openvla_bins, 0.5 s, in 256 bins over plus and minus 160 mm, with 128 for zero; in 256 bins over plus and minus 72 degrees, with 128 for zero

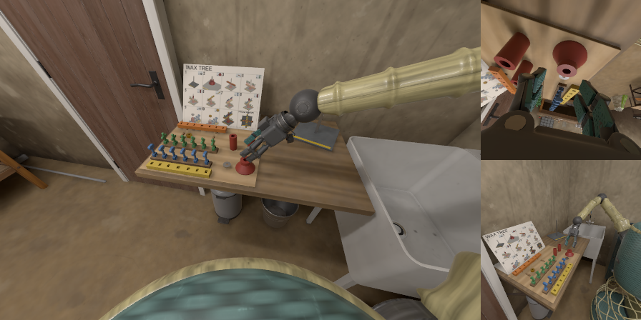R 34 -39 581, -63 46 63, -21 68 -70, 62. Base. Camera 477, 0 -72 -69

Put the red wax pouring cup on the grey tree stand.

121 132 127 128 127 127 141 128 128 128
